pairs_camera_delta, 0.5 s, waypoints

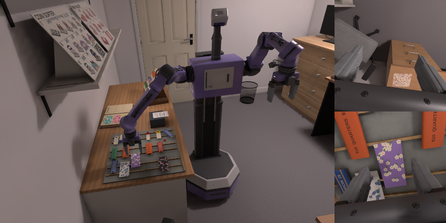R -197 237 1240, 7 86 51, 99 -14 9, 72. L 524 -65 965, 8 86 51, 99 -12 5, 94. Base. Camera 884, -8 -86 -51

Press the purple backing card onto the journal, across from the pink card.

R: position x=+1 y=+9 z=+4 rotation rx=-0.1 ry=+0.0 rz=+0.0 grip=-8 | L: position x=+0 y=+0 z=+0
